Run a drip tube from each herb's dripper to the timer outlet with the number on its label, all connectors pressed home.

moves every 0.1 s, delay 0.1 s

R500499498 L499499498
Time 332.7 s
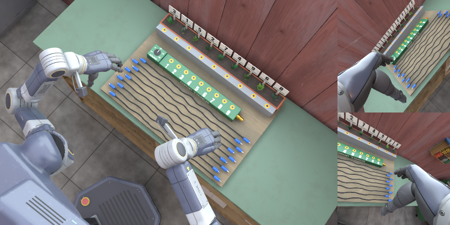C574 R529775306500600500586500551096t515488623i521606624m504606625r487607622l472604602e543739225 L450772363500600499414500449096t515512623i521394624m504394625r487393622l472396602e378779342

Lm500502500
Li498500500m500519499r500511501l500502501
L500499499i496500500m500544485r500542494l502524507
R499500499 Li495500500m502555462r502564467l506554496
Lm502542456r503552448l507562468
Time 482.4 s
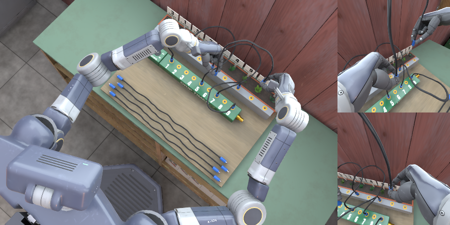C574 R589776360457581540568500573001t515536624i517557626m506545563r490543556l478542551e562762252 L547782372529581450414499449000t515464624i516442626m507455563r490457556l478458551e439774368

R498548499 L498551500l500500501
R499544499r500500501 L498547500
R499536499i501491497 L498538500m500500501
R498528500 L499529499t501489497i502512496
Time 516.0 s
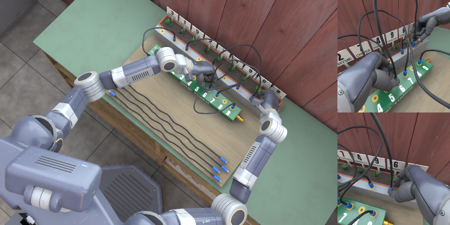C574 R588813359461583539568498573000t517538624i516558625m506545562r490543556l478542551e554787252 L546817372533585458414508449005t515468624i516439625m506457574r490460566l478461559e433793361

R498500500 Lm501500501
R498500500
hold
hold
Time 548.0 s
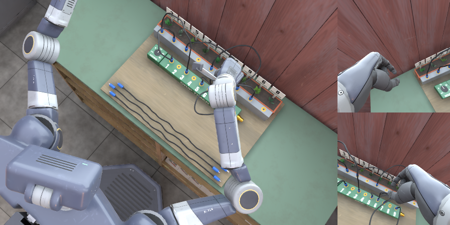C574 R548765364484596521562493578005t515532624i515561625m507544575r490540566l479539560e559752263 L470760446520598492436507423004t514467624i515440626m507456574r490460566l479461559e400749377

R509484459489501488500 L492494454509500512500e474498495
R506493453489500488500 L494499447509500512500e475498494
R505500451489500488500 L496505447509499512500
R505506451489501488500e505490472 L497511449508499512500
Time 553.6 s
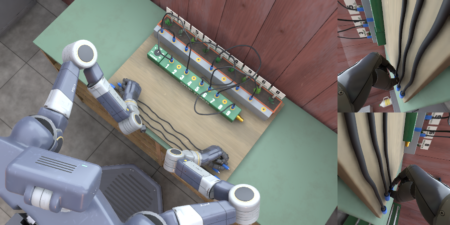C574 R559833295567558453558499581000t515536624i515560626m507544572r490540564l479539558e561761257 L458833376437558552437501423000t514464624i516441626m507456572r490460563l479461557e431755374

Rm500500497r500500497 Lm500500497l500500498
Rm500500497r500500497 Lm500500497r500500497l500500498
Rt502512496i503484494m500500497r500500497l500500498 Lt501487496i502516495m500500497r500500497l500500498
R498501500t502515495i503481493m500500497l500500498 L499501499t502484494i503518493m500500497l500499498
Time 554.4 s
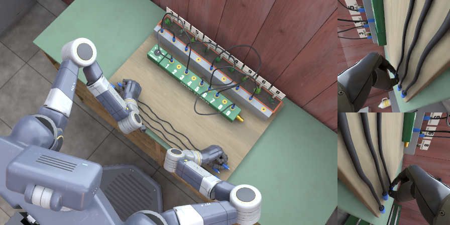C574 R559831295566560454557500582000t515536624i516558626m507544565r491541557l479540552e561759256 L458831375439561551436499423000t514464624i516442626m507456564r490459558l479459552e431753374

R500466498507500509500t501508498i501492498m500501498l500501499 L512464488491502492500t502492498i502509497r499499499
R501459498509501511500m500501499r499502500 L516457486489503490500r499498499e478470501
R501456499510501513500i501491497r500502500e502469456 L519453484488503490500e477469500
R501455499510501514500m500500501e498471453 L520453484487503489500t501490497i501510497e476475498
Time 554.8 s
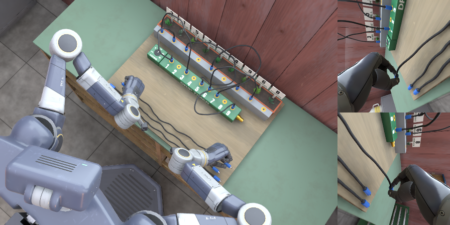C574 R559816295555574461558499581001t515536625i516559626m507545563r490542557l478542551e564749243 L465815370449574543433497426002t515465624i516442626m507455563r490458556l478459551e423742376

R503454500510501513500e494477452 L522454485487503489500t501488496i501512496e476481500
R504455503510500513500e494495455 L524454487487503489500t502487496i502513495e480487499
R506456506511500514500e494509461 L526455489486502488500t502485495i503515494e485495499
R509457508511501514500t501511497i501490497 L529457490486502488500t502484495i503517494e492504501
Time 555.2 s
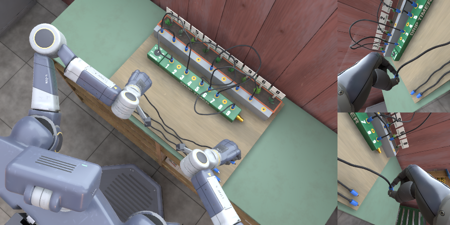C574 R560796297538589473559499581001t515535625i516558626m507545564r490543557l478542551e562740222 L476794363465589528429494430001t515465624i516442626m507455563r490457556l478458551e413733375

R510457509511501514500t501509497i501492497m500500499r500500499 L530457490487503488500t502482494i503518493e498505501
R510457510511501514500 L529458491487503488500e502502500
R510458510510501514500 L529458491487503488500t502485495i502515494e506501500
R511459511510501513500l500500501 L532461491486503489500t502487496i500514495
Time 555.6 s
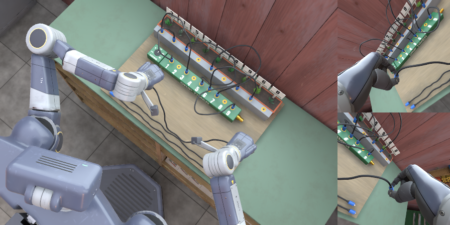C574 R564778302517598489560499580001t515536624i516559626m507545563r490543556l478542551e560742212 L490776358482598510425493435000t514464624i518442626m507455563r490457556l478458551e411733375

R513462513511501513500 L534465492486503489500t502492498i499509497e518510501
R515468517511500514500 L538471495487503488500
R518473521511500514500 L542476496487503488500
R522478525510501514500 L545480498487503488500t503490497
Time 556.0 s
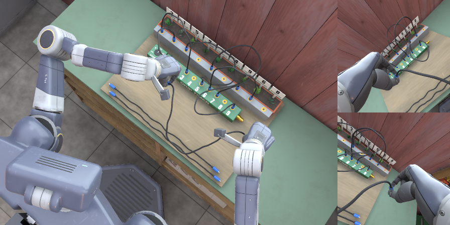C574 R569762309496600505561499579001t515536624i516559626m507545563r490543556l478542552e560744213 L508761354499599489420493440002t514465625i516442626m507455563r490457556l478458551e418736375

R524482528510501513500 L547484499487503488500t503488496i502511496
R525484529511501513500e506505526 L548486499487502488500t503486495i502513495e526512495
R526485530511501513500m500500501e505503527 L548487499487502488500t502485495i502515495e529510492
R526490530510501512500t502510497i502490497 L547491502488503489500t502483494i503516494e529512491
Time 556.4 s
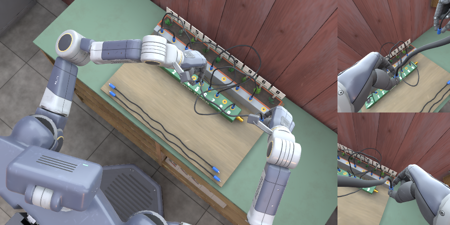C574 R580754322475595520562500578001t515536624i516559626m507545563r490543556l478542552e563746223 L530754353515594469417495445001t515465624i516442626m507455563r490457556l478458551e431741374

R526496532509501511500t502512496i502488496l501500499 L546498505489502490500t502482494i503518493e530515489
R527503533507501509500t501513495i502486495m499500499 L545507510491501491500e528515488
R526511533506501507500t501512496i502488496 L541515513493501493500e527514487
R523519529505501506500t501513496i502486496 L533525512496501495500e520516489
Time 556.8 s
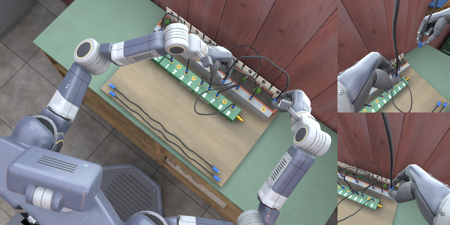C574 R592754337460586531562501578001t515536624i516559626m506545563r490543556l478542551e564748238 L552754356526585454415498448001t515464624i516443626m507455563r490457556l478458551e444747369

R519527524504501504500t502514495i503484494 L524534510497500496500
R513535516503501502500t502516494i503483493 L514542506
R506542509t502517494i503482493 L505549503500500499500
R502545504t502515495i502486495 L501551501t502484495i503516494
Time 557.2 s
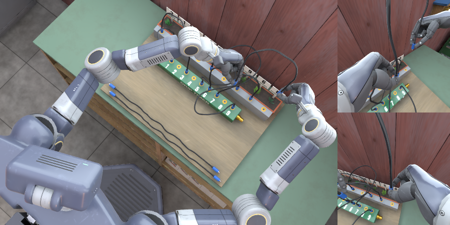C574 R600767347455582536563501578001t515536624i516558625m506545563r490543556l478542551e563753249 L562771359529582450414499449001t515464624i516443626m507455563r490457556l478458551e450755365

R499547501t501510497i501491497 L499552500500500499500t501490497i502511496e493529500
R498548499t501508498i501492498e497528495 L498553500t501491497i502509497
R498548499m500500501e496526497 L497552500
R498543500l500500501e495522500 L498547499
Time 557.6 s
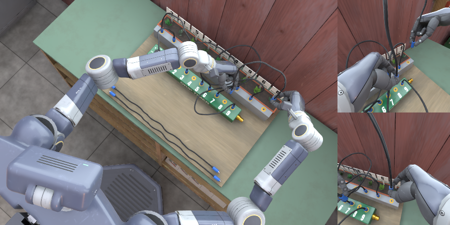C574 R600789348455582536563500578001t515536624i516559626m506545563r490543556l478542551e562766248 L562794360529581450414500449001t515465625i516442626m507455563r490457556l478458551e447769365

R498539500r500500501e494520502 L498543499i501510497m500500501
R498530499e495516503 L498534499
R498522499e496511503 L498525499
R499514500e498504503 L498516500
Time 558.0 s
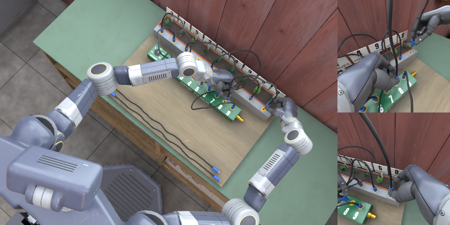C574 R600805348455582536563500578001t515536624i516559626m506545563r490543557l478542552e560775247 L562812360530581450414500449001t515465624i516442626m507455563r490457556l478458551e446778363

R498508500e499503504 L498510500
Re499502503
Lt501489497i502512496
Lt501491498i501510497
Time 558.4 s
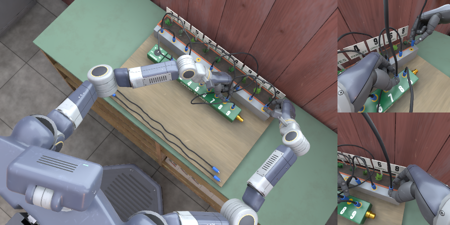C574 R600808348455582536563500578001t515536624i516559626m506545563r490543557l478542552e560777247 L562815360530581450414500449001t515465624i516442626m507455564r490457556l478458551e446781362

hold
hold
Lt501490497
R498499500
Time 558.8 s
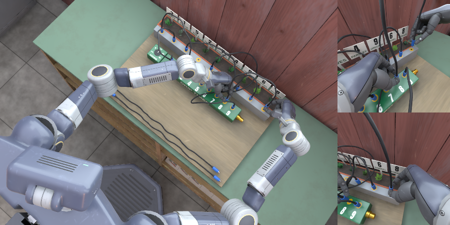C574 R600808348455582536563500578001t515536624i516559626m506545563r490543557l478542552e560777247 L562815360529582450414500449002t515465625i516442626m507455564r490457556l478458551e446780362

R497499500
hold
hold
hold
R498502499500500497500 L498503500501500500500
